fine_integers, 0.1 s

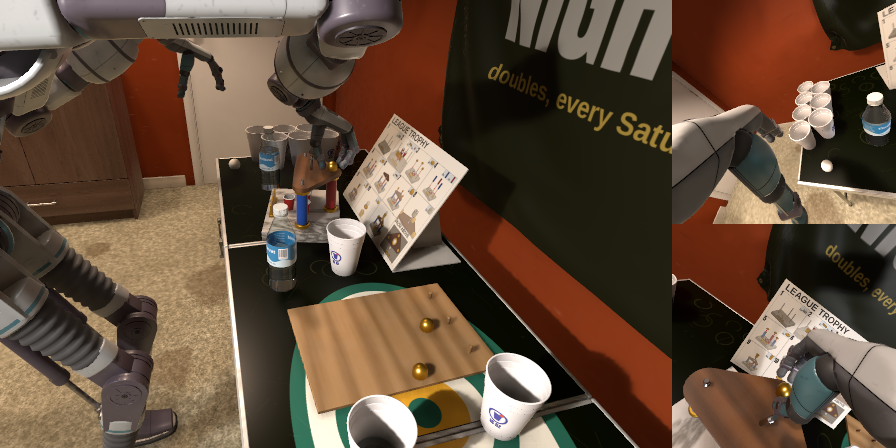R 640 173 180, 2 -1 -100, 100 4 2, 34, tips 21 31 153, 34 85 155, 9 86 154. L 314 581 284, 2 2 -100, -87 -50 -3, 119, tips 21 14 152, 30 -130 154, 6 -130 154. Base. Camera 332 -846 624, 26 81 -52, 96 -28 5
64017,17261,17969,21573,22542,85,3370,2052,3105,15287,3395,8459,15462,877,8573,15381,31413,58134,28420,-26970,15581,-117,11900,2142,1353,15193,2991,-12961,15360,579,-13012,15448,0,0,0

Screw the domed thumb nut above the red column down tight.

63906,16990,17969,15549,27214,166,3359,2074,3076,15290,3411,8383,15400,878,8518,15393,31418,58089,28405,-26972,15580,-88,11900,2142,1353,15193,2992,-12960,15360,579,-13012,15448,-3,-1,-1
